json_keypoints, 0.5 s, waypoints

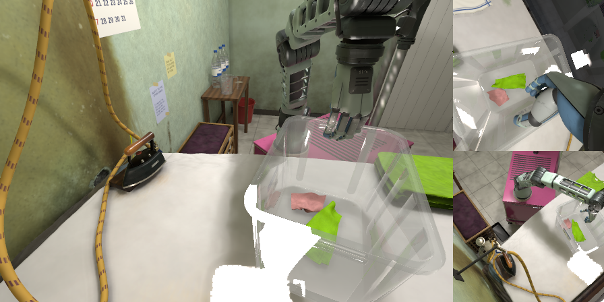R 678 408 1123, -26 -51 -82, 39 73 -57, 50, tips 12 8 105, 18 71 105, 3 71 105, -11 71 102, -23 73 92. Camera 1065 638 1327, -41 -72 -57, -86 52 -3
{"arm": {"points": [709.1, 468.2, 1221.9, 664.2, 382.1, 1143.2, 691.1, 432.9, 1103.4], "thumb": [12.4, 8.2, 104.5], "index": [17.6, 70.7, 105.5], "middle": [3.3, 70.7, 104.9], "ring": [-10.6, 70.8, 102.2], "little": [-22.7, 73.3, 91.8]}}

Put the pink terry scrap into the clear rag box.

{"done": true}
